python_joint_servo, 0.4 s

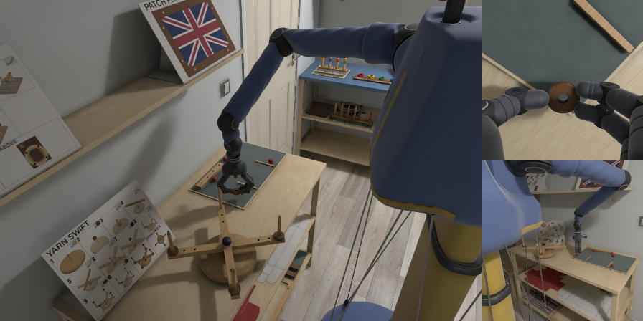R joints 82 33 -119 98 -58 -11 -48, 697 -186 55, 0 0 -100, -93 -36 0, 31, tips 0 -28 158, 15 25 160, -15 26 159. Torso joints 947. Base. Camera 282 993 1112, 25 -78 -58, -96 -28 -4
arm.servo_j([1.430, 0.573, -2.077, 1.702, -1.011, -0.196, -0.834])
arm.gripper.move(0.031)
arm.move_thumb(0.000, -0.028, 0.158)
arm.move_index(0.015, 0.025, 0.160)
arm.move_middle(-0.015, 0.026, 0.159)
torso.move(0.947)
base.move(0.000, 0.000, 0.000)

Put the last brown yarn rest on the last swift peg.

arm.servo_j([1.518, 0.529, -2.015, 1.780, -1.125, -0.142, -0.732])
arm.gripper.move(0.017)
arm.move_thumb(0.000, -0.024, 0.156)
arm.move_index(0.015, 0.021, 0.158)
arm.move_middle(-0.015, 0.022, 0.158)
